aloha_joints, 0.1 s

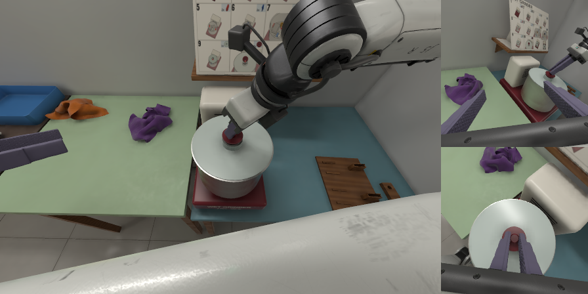R joints 104 45 -89 134 -96 79 63, 393 -96 290, 36 19 -91, 48 -88 0, 18. L joints -18 49 43 125 -66 73 -16, 388 276 345, 51 -79 -34, -66 -62 42, 128. Torso joints 375. Base. Camera 141 -14 593, 56 -11 -82, -19 -98 0
[-0.321, 0.856, 0.743, 2.187, -1.146, 1.280, -0.275, 1.00, 1.824, 0.778, -1.561, 2.334, -1.680, 1.383, 1.094, 0.14, 0.375, 0.000, 0.000, 0.000]

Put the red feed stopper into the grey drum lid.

[-0.320, 0.857, 0.741, 2.186, -1.146, 1.279, -0.275, 1.00, 1.804, 0.782, -1.574, 2.342, -1.709, 1.374, 1.100, 0.01, 0.375, 0.000, 0.000, 0.000]
